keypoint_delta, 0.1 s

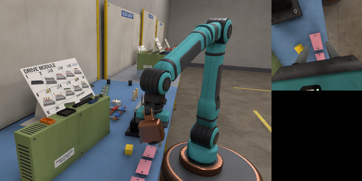R 71 379 638, -1 100 0, 96 0 -28, 58. Camera 433, 1 28 96, 100 -4 0

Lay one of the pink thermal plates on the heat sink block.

R499504500502501501502500501
